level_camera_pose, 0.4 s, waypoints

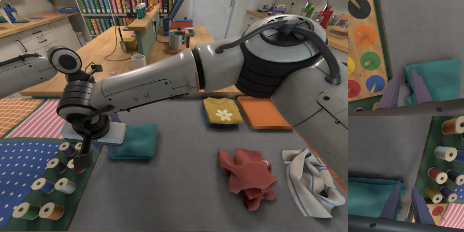R -229 392 221, -27 95 18, -96 -27 -4, 28. L -237 392 335, 17 99 0, 99 -17 1, 28. Base. Head 0 46. Camera 1258, 0 72 70, 100 0 0
R443598305473595518404473496028 L441598334517599500599483501028 B500500500 E500500

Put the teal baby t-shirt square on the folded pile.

R443586305469593516405469497028 L436584335509600499600491501028 E500501
